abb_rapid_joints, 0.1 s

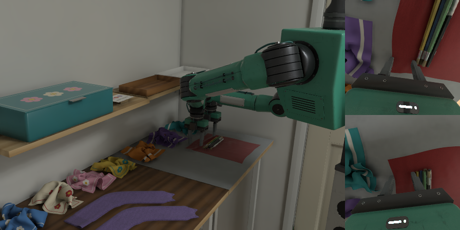R joints 46 3 -25 48 19 -91 -93, 729 -161 26, -1 -1 -100, -94 -33 1, 48. L joints 70 2 -102 50 83 -68 -19, 676 -8 25, -1 1 -100, -94 -33 1, 50. Torso joints 739. Base. Camera -526 1200 689, 72 -63 -30, -65 -76 3
T_ROB_R: MoveAbsJ [46.0,2.5,-25.5,47.9,19.2,-90.8,-92.7], vmax, fine, tool0;
T_ROB_R: g_MoveTo 47.9;
T_ROB_L: MoveAbsJ [70.2,2.1,-102.3,49.9,82.6,-68.2,-19.2], vmax, fine, tool0;
T_ROB_L: g_MoveTo 50.2;
Set_torso [739.0];
Set_base [0.0,0.0,0.0];

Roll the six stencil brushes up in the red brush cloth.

T_ROB_R: MoveAbsJ [45.8,2.5,-25.5,47.8,19.1,-90.5,-92.7], vmax, fine, tool0;
T_ROB_L: MoveAbsJ [70.0,1.9,-102.3,49.4,82.5,-68.0,-19.4], vmax, fine, tool0;
Set_base [0.1,-0.1,0.0];
